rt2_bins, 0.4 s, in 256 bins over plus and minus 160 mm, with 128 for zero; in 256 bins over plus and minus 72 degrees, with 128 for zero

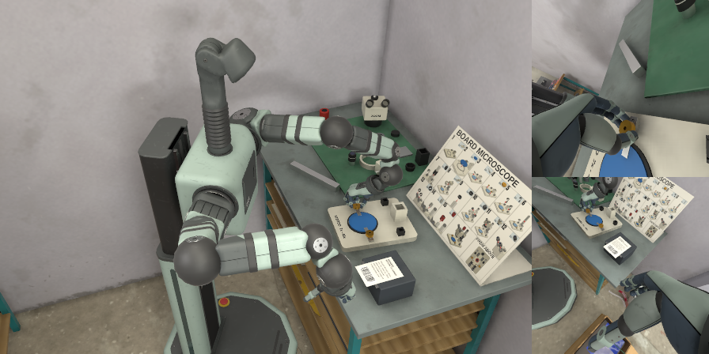R 379 -307 254, -48 5 -88, 71 60 -35, 81, tips 13 -10 103, 18 89 104, 3 90 105, -11 90 102. L 428 242 41, 0 1 -100, 97 -23 -1, 16, tips 16 -25 104, 20 -55 105, 5 -54 105, -9 -36 47. Base. Camera 432 -1028 1209, -19 75 -64, 98 21 -4

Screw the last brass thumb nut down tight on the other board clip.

0 128 128 128 128 128 128 0 128 128 128 128 128 128 128 128 128 128 128 128 128 128 127 128 128 135 200 134 145 134 129 118 131 128 121 131 128 128 128 128 128 128
